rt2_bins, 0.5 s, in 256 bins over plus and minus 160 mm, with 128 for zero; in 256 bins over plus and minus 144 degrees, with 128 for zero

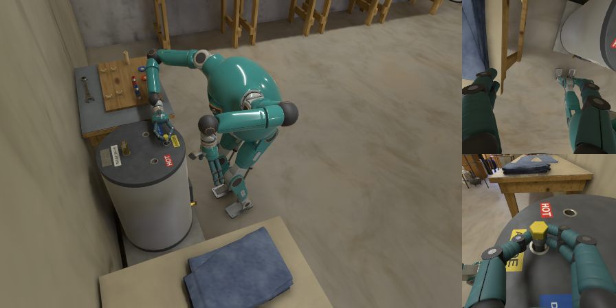R 438 -25 835, 17 91 -38, 98 -18 2, 18, tips 0 -18 144, 12 18 146, -12 17 146. L 424 428 1029, 0 0 -100, 0 -100 0, 126, tips 0 75 145, 12 -74 147, -12 -74 147. Base. Camera 813 1166 2001, -38 -57 -73, -85 52 3

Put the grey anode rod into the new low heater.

0 128 128 119 128 128 128 217 128 105 139 128 149 138 128 147 136 128 128 128 128 128 128 0 128 128 128 128 128 128 128 128 128 128 128 128
